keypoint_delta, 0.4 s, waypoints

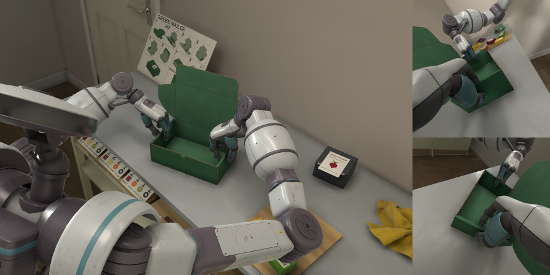R 90 993 1106, 13 99 -7, -86 15 48, 3, tips 24 41 153, 29 75 154, 8 54 85. L -150 1000 1226, 26 96 -9, -87 27 41, 0, tips 22 -49 150, 24 -74 153, 9 -57 78. Base. Camera 1059, 1 63 77, 100 -2 0

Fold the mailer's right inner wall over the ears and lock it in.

R514507495472506513479500508t501533487i500473488m500501496 L503527503494501496494502496t500497500i501508497m500501501 B500500500
